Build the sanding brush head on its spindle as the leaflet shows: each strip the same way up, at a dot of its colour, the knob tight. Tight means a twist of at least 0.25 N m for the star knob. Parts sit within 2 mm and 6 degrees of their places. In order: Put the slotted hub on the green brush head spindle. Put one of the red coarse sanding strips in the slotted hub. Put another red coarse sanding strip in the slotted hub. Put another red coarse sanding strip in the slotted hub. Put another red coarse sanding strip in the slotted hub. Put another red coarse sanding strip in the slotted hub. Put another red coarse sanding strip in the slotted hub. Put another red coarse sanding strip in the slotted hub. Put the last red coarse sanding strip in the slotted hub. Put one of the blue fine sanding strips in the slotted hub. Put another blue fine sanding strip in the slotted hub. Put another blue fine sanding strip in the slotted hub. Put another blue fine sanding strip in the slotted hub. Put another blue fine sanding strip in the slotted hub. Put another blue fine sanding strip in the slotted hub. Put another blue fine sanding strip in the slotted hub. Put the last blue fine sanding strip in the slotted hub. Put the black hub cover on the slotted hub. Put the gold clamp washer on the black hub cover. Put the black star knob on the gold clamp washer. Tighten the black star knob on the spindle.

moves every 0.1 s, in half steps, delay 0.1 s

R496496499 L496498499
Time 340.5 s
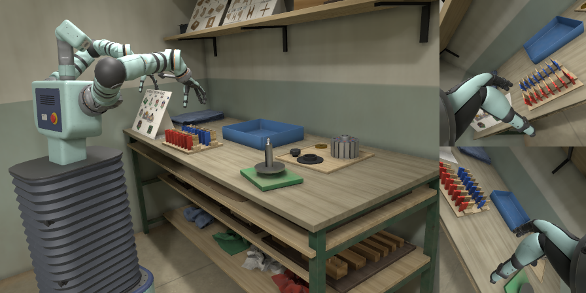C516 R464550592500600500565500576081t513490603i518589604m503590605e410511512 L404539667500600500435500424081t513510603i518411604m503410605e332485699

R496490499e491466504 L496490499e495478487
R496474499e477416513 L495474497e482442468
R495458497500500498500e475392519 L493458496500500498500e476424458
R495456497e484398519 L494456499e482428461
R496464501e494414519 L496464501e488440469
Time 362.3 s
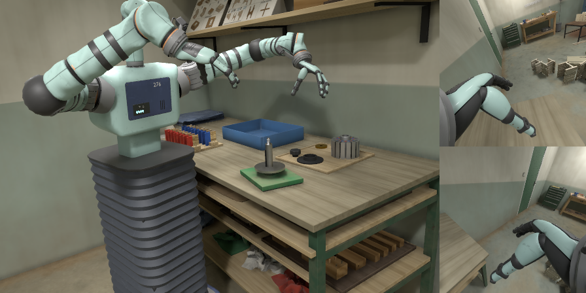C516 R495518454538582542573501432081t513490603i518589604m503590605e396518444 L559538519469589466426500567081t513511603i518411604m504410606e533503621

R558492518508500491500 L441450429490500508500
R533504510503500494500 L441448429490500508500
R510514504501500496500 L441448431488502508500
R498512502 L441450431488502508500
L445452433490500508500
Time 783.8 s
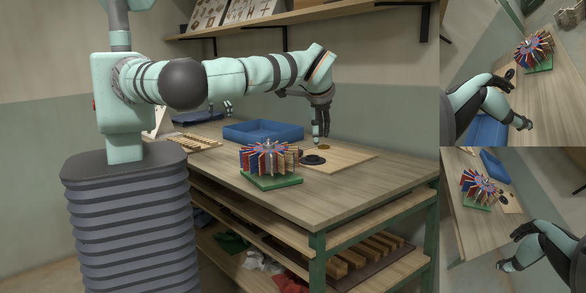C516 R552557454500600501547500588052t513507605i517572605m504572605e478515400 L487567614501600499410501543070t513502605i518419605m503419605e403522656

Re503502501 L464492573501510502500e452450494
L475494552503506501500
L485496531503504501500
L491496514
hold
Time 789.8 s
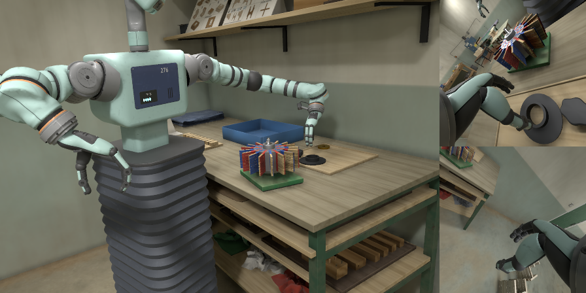C516 R438557394500600500600500505052t513507605i517572605m504572605e354515429 L578597583499600499542501591070t513502605i518419605m503419605e526536632

L504532508
L500520504
L500508502
L498500500500502500500
hold
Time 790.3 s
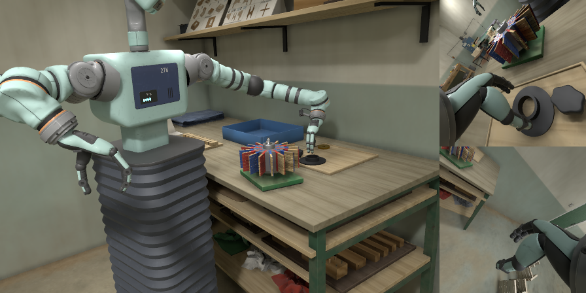C516 R438557394500600500600500505052t513507605i517572605m504572605e354515429 L579603584500600500543500590070t513502605i518419605m503419605e527541628

hold
hold
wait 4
L500508502
L500520502
L500528500
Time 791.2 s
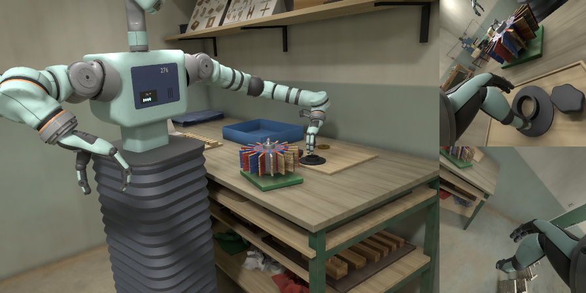C516 R438557394500600500600500505052t513507605i517572605m504572605e354515429 L580605584500600500544500590070t513502605i518419605m503419605e527542628

L498534502
L498530502
L498522500
L498510500
hold
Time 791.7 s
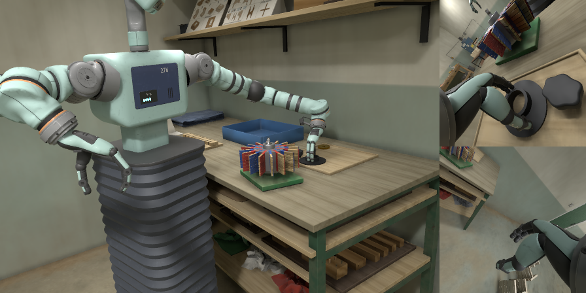C516 R438557394500600500600500505052t513507605i517572605m504572605e354515429 L580613584500600500543500590070t513502605i518419605m503419605e527547624

L498498502
hold
Lt500497500i500502500m500502500
Lt500495500i500505500m500505500
hold
Lt500496500i500505500m500505500
Lt500496500i500505500m500505500
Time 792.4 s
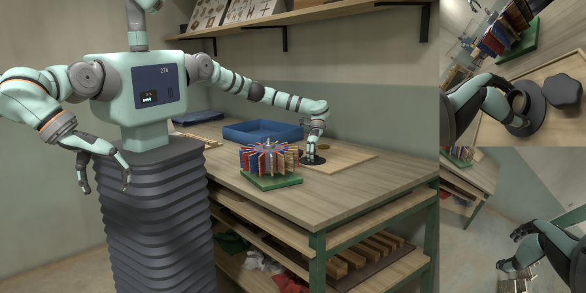C516 R438557394500600500600500505052t513507605i517572605m504572605e354515429 L580613584500600500543500590061t513498605i517424605m503424605e527547624

Lt500496500i500505500m500505500
Lt500496500i500505500m500505500
Lt500496500i500505500m500505500
Lt500496500i500505500m500505500
Lt500499500i500501500m500501500
Lt500494500i500503500m500501499
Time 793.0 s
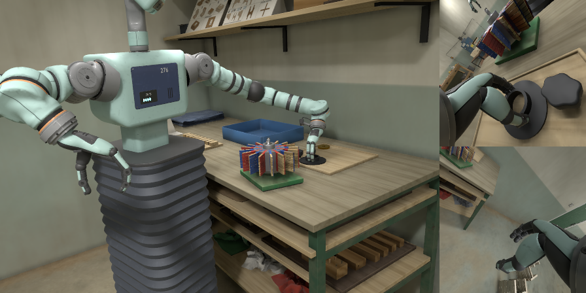C516 R438557394500600500600500505052t513507605i517572605m504572605e354515429 L580613584500600500543500590051t513494605i517430605m503430606e527547624

Lt500488499i500506499m500503499
Lt500485499i500508499
L498490500m501504499
L500484500t501485499i500510499m501506499
L500478502
L498474502
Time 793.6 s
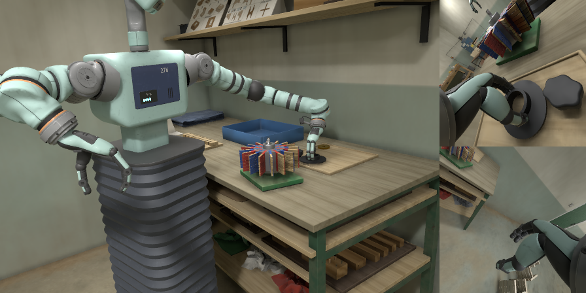C516 R438557394500600500600500505052t513507605i517572605m504572605e354515429 L580611584500600500543500590049t513492605i518431605m504431605e527546625

L498476500
L498482500
hold
hold
hold
L498486502
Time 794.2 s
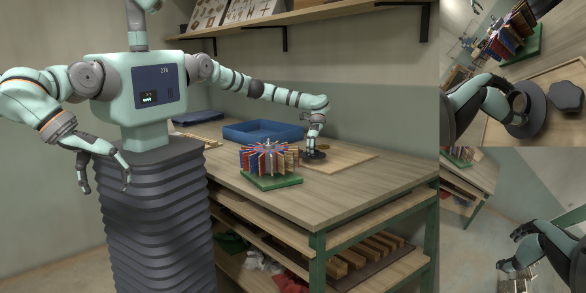C516 R438557394500600500600500505052t513507605i517572605m504572605e354515429 L580608584500600500543500590049t513492605i518431605m504431605e527544627

L498470500
L496450500
L492432498
L481422487500502500500
L467418476500504500500
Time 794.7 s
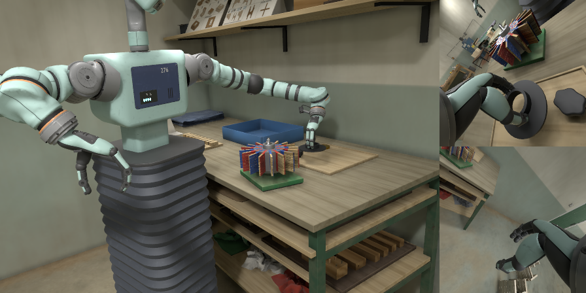C516 R438557394500600500600500505052t513507605i517572605m504572605e354515429 L579598584500600500543500590049t513492605i518431605m504431605e527538630

L452426467500508500500t502485498i499509499e492444528
L438440457498510502500
L429450450498510502500
L425456446500512502500
L423456444500512502500
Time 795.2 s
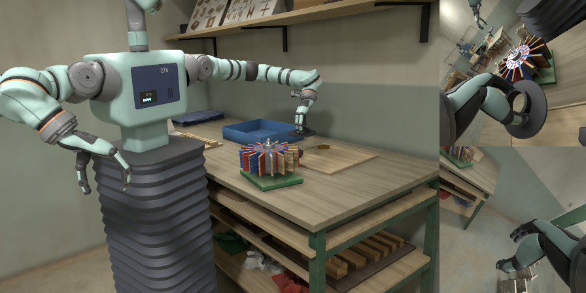C516 R438557394500600500600500505052t513507605i517572605m504572605e354515429 L566580574501600500550499587049t514492604i518431605m504431605e524524637

L423456444498512502500
L423458446498512502500
L423458446498512502500
L423462444498512502500
L427470448498512500500
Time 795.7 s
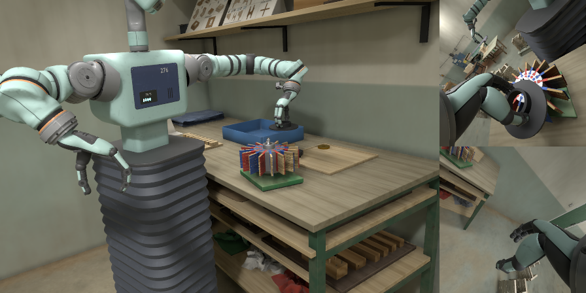C516 R438557394500600500600500505052t513507605i517572605m504572605e354515429 L545569558500600501559499580049t514492604i518431605m504431605e526517637

L442500459498508500500
L459532472498506502500
L479536485
L492524496
L498510502
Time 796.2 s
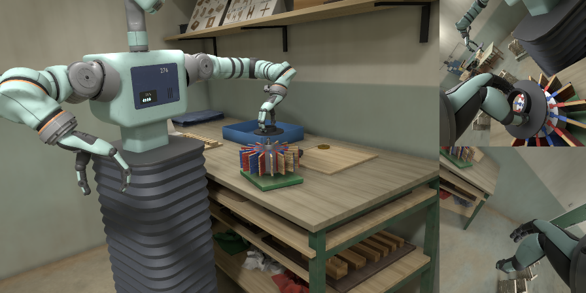C516 R438557394500600500600500505052t513507605i517572605m504572605e354515429 L532571547500600500565500576049t514492604i518431605m504431605e529523633

hold
hold
hold
hold
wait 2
L498500502502500498500
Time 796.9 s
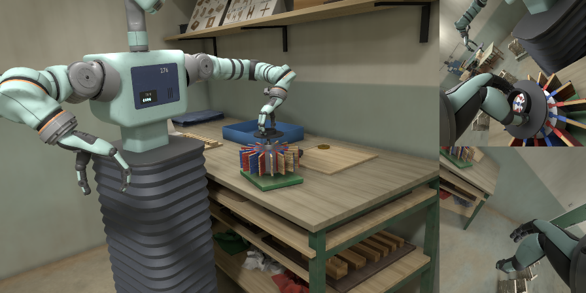C516 R438557394500600500600500505052t513507605i517572605m504572605e354515429 L531573547500600500565500576049t514492604i518431605m504431605e529524633

L496506500504500496500
L496508498504500494500
L496508498504500494500
L496506498504500494500
L496506500506500494500
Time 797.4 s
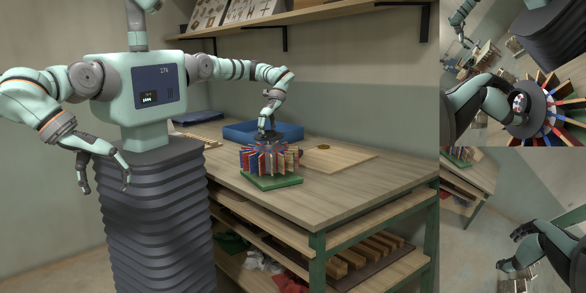C516 R438557394500600500600500505052t513507605i517572605m504572605e354515429 L531576547504600504565495576049t514492604i518431605m504431605e530525631

L496508500506500494500
L496508498504500494500
L494508498504500494500
L496508500504500494500t500485499
L498508500
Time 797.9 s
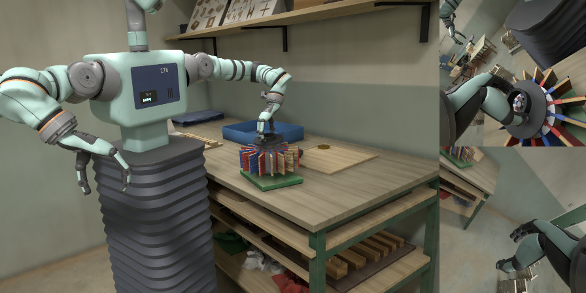C516 R438557394500600500600500505052t513507605i517572605m504572605e354515429 L530578546509599509564487575049t514492604i518431605m504431605e531527629

L498508502
L500506504
L502502506
L502500506
L502500504
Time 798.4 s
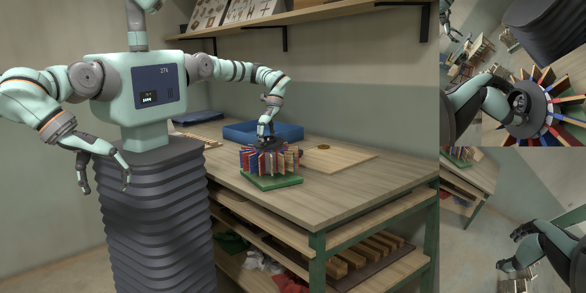C516 R438557394500600500600500505052t513507605i517572605m504572605e354515429 L531581547510599510564486575049t513492604i518431605m504431605e531528629

L502500504498500502500
L504502506494500506500
L504506506492500508500
L502508504489500509500
L502508504487500509500
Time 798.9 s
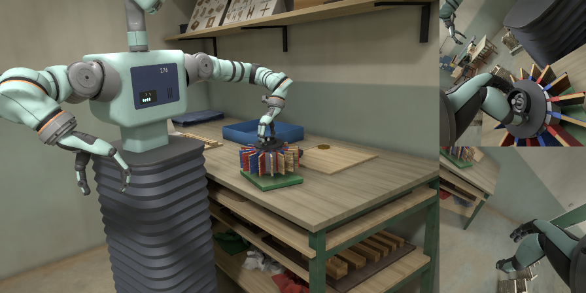C516 R438557394500600500600500505052t513507605i517572605m504572605e354515429 L531582547506600506565492576049t513492605i518430605m504430605e529529631

L500508504492500506500
L498508502
L498506500498500502500
hold
L498498502500500500500
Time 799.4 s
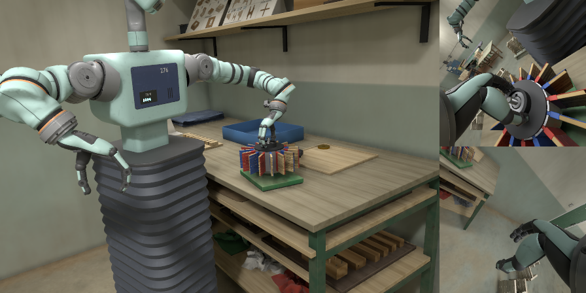C516 R438557394500600500600500505052t513507605i517572605m504572605e354515429 L531585547501600499565500576049t513492605i518431605m504430605e527532632

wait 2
Lt500491500i500506500m500504500
Lt500499500i500501500m500501500
Lt500501500i500499500m500499500
Lt500501500i500498500m500498500
Lt500501500i500498500m500497500
Lt500502500i500497500m500497500
Lt500507500i500493500m500493500
Lt500506500i500493500
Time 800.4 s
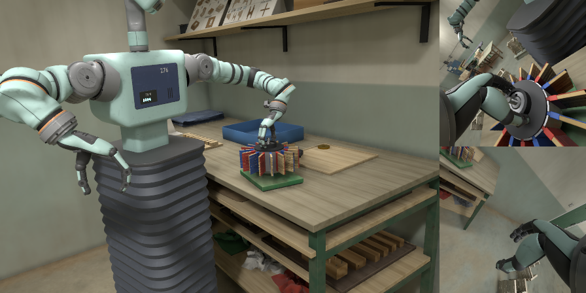C516 R438557394500600500600500505052t513507605i517572605m504572605e354515429 L531585547501600499565500576058t513496605i518426605m503426605e527532632

Lm500495500
hold
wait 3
L500496502
L500492502
L498484502
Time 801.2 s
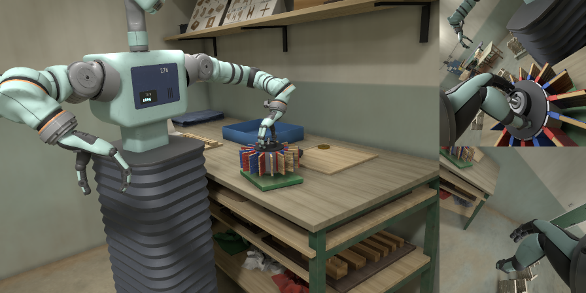C516 R438557394500600500600500505052t513507605i517572605m504572605e354515429 L531585547501600499565500576067t513501605i518421605m503421605e527532632

L498470502
L500450502
L507438510500494500500
L526442531500480500500
L543460550500468500500
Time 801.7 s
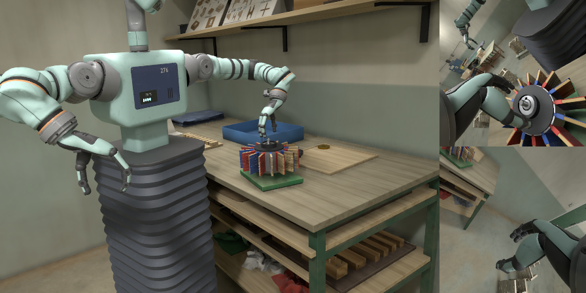C516 R438557394500600500600500505052t513507605i517572605m504572605e354515429 L533573549501600499562500579067t513501605i518421605m503421605e528524634

L553494563500460500500
L560520569500456500500
L564530572500454500500
L566532572500454500500
L566532574502454500500
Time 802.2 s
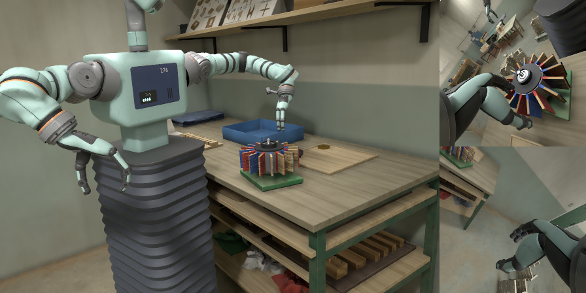C516 R438557394500600500600500505052t513507605i517572605m504572605e354515429 L549575566501600499526501597067t513501605i518421605m503421605e517515645

L564532574502452500500
L562532572502452500500
L564530572500452498500
L564532574500454498500
L564532574502454500500e492512504
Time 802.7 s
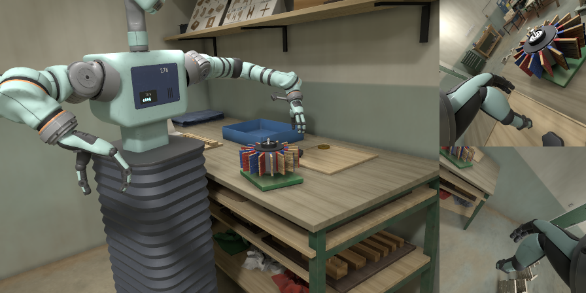C516 R438557394500600500600500505052t513507605i517572605m504572605e354515429 L569585588500600499477501597067t513501605i518421605m503421605e508522651

L564532572502452500500e498508500
L564532572502452498500e500512498
L564534572502452498500e506514494
L564532572500452500500e511514491
L564532572500452500500
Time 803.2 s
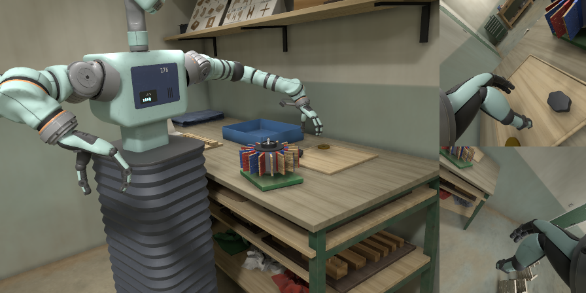C516 R438557394500600500600500505052t513507605i517572605m504572605e354515429 L585593606500600500441500580067t513501605i518421605m503421605e508525650

L562532570502454498500
L558530567502456498500t499500500
L553528561502460498500
L542528546502468500500
L528528532500478500500
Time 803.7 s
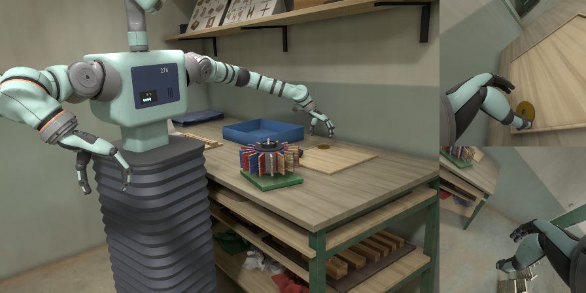C516 R438557394500600500600500505052t513507605i517572605m504572605e354515429 L602602626499600500412500548067t513501605i518421605m503421605e515533644

L515526517500488498500
L504520504
L500508500502498500500
hold
hold
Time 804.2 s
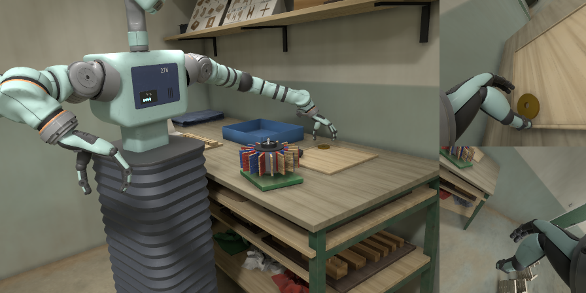C516 R438557394500600500600500505052t513507605i517572605m504572605e354515429 L604607628499600500410500543067t512501605i518421605m503421605e517537641

hold
hold
L498496500
hold
hold
L498496500
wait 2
L498504500
L498514500
L498526500
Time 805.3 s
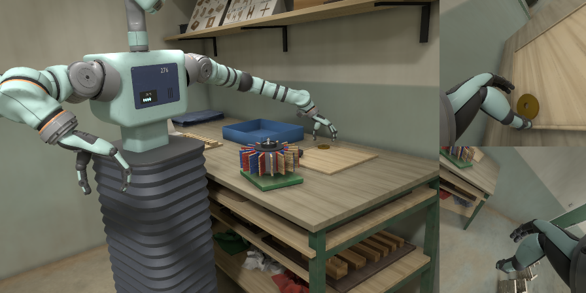C516 R438557394500600500600500505052t513507605i517572605m504572605e354515429 L604607628499600500410499543067t512501605i518421605m503421605e517537641

L498530500
L498526500
L498518502
L496510502
hold
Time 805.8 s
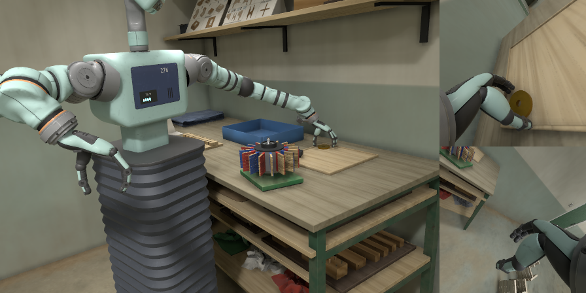C516 R438557394500600500600500505052t513507605i517572605m504572605e354515429 L604614627499600500410499543068t512502604i518421605m503421605e517543638

Lt501499500
Lt502499500
Lt502497500i500504500m500503500
Lt501494500i500506500m500505500
Lt501493500
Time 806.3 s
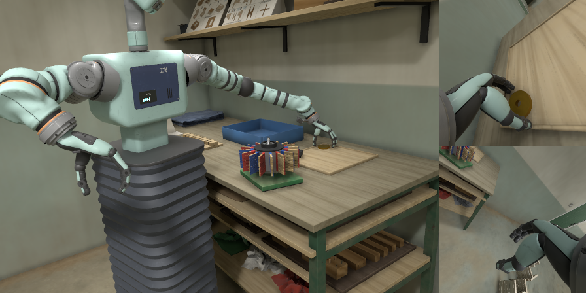C516 R438557394500600500600500505052t513507605i517572605m504572605e354515429 L604614627499600500410499543067t512501604i518422605m503421605e518542638

L498508502t501493501i500506500m500505500
Lt501493501i500506500m500505500
Lt501493501i500506500m500505500
Li500501500m500505500
Lt501493500m500505500
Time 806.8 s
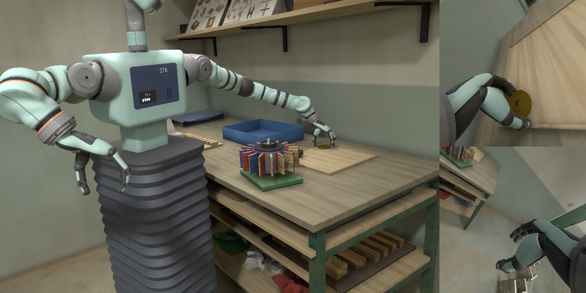C516 R438557394501600500600499505052t513507605i517572605m504572605e354515429 L604614627498600501410498543057t512500604i518431605m504430605e518542638

Lm500505500
Lm500501500
Lt501493500
Lt501493500
Lt501493500
Lt501492500
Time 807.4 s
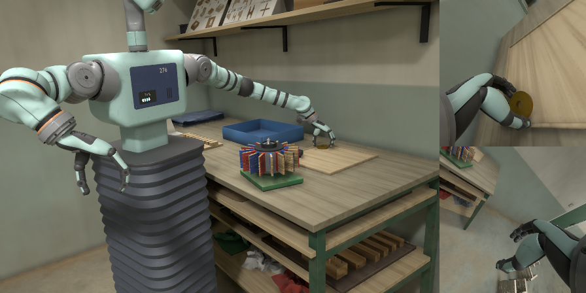C516 R437557394501600500600499505052t513507605i517572605m504572605e354515429 L604614628498600501410498543054t512499604i518430605m504433605e518542638

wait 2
Lt501496500i500501500m500501499
Lt501492501i499504500m500502500
Lt501487501i499506500m500504500
Lt501485500i499507499m500504499
Lt501486500i500504499m500503499
Lt501489500i500501500m500501500
Lt501489500i500501500m500501500
hold
Li500502500m500502500
L502504500
L502496500
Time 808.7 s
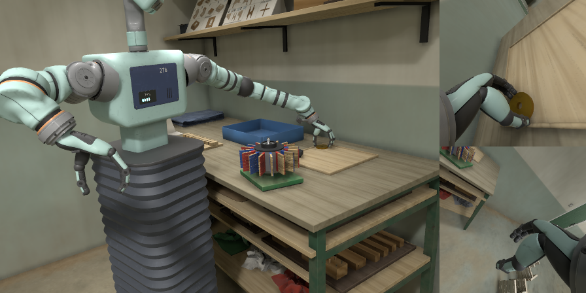C516 R437557394501600500600499505052t513507605i517572605m504572605e354515429 L604614627499600501410498543046t512496604i517437605m504437605e518542638

L502486502t501490500i500502500m500502500
L500480502t501492500i500503500m500503500
L498478500t501492500i500504500m500504500
L496480500t500492499i500505499m500505499
L496486500t500497500i500502500m500503500
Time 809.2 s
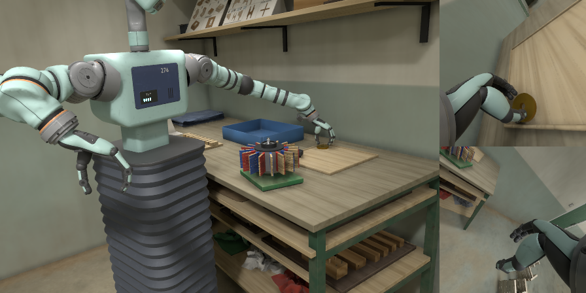C516 R438557394500600500600500505052t513507605i517572605m504572605e354515429 L604611628499600500410499543031t513484604i517440605m504441605e517540640

Lt499497500i500503500m500504500
Lt500498501i500502501m500503501
Lt500497501m500504501
Lt500496500i500503500m500504500
Lt500495500i500504500m500505500
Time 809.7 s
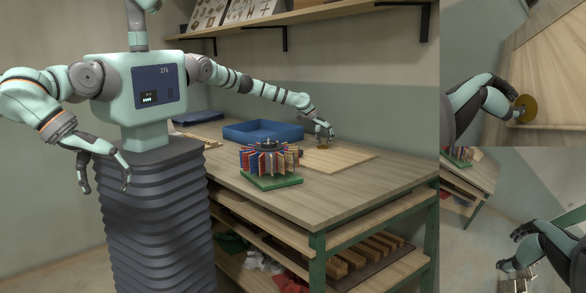C516 R438557394500600500600500505052t513507605i517572605m504572605e354515429 L604610627499600500410500543021t513478605i517444605m504446605e517539640

Lt500494500i500504500m500505500
L498496500t500495500i500504500m500505500
Lt500495500i500504500m500505500
Lt500495500i500505500m500505500
Lt500495500i500505500m500505500
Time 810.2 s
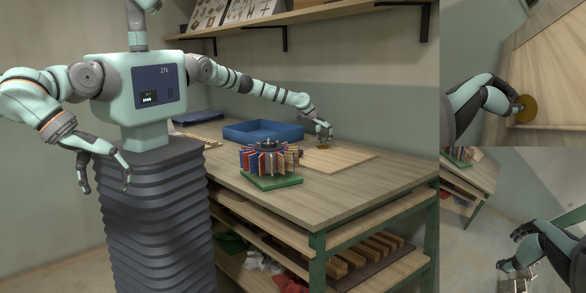C516 R438557394500600500600500505052t513507605i517572605m504572605e354515429 L604610627499600500410500543006t513471605i517450605m504454605e517539640

Lt500502500i500499500m500496500
L498496502500498500500t499509500i500491500m500488500
L498496502500494500500t499515500i500485500m500483500
L498496502500490500500t500518500i500482500m500483500
L496494502500486500500t500519500i500482500m500483500
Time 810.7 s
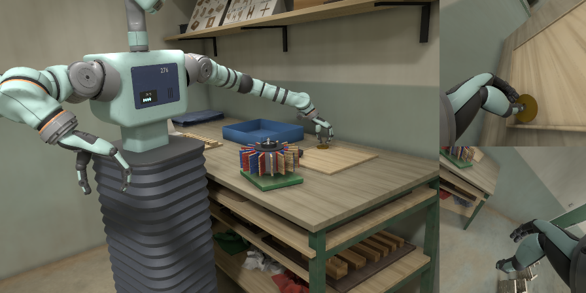C516 R438557394500600500600500505052t513507605i517572605m504572605e354515429 L604610627499600500409499541017t513476605i517446605m504446606e517538641

L496494500500480498500t500517500i500483500m500483500
L496494500500476498500m500487500
L496494502500476500500
L496494502500476500500
L498494502500476500500
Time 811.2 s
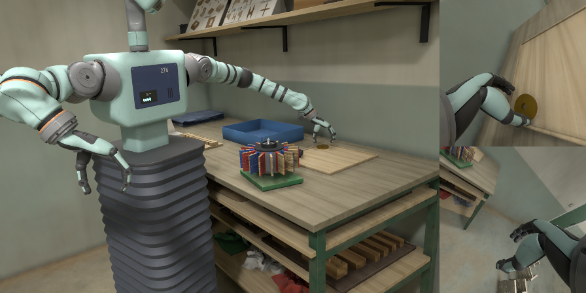C516 R438557394500600500600500505052t513507605i517572605m504572605e354515429 L603609628500600500403500523060t512497605i517424605m503424606e517532643

L498492502500476500500
L496494502500478500500
L496496502498480500500
L498494502500486500500
L498494500500492500500
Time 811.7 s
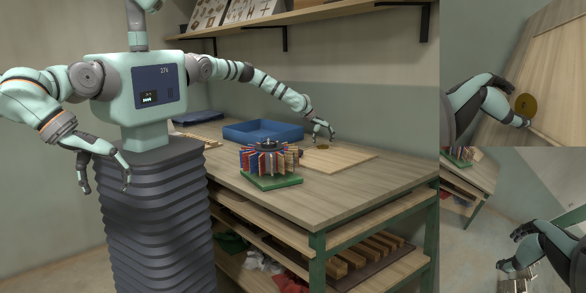C516 R438557394500600500600500505052t513507605i517572605m504572605e354515429 L603609628500600500400500500062t512498605i517423605m503423606e519526643

hold
hold
hold
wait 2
L498502502
L498510502
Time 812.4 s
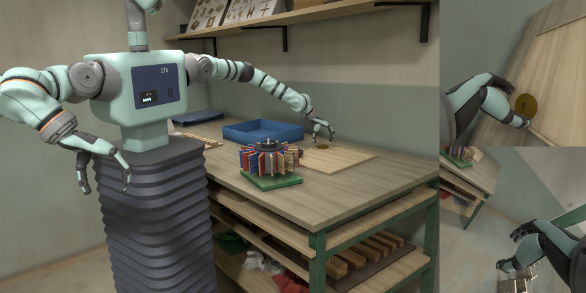C516 R438557394500600500600500505052t513507605i517572605m504572605e354515429 L603609628500600500400500498062t512498605i517423605m503423606e519527643

L498520500
L498526500
L498520502
L498514502
L498506502
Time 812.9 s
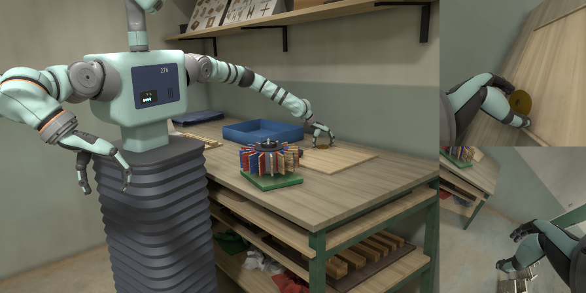C516 R438557394500600500600500505052t513507605i517572605m504572605e354515429 L603615628500600500400500498062t512498605i517423605m504424605e519532641

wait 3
Li500502500m500503500
Lt500498500i500504500m500505500
Li500505500
Li500504500m500505500
Lt500498499i500505500m500505500
Li500505500m500505500
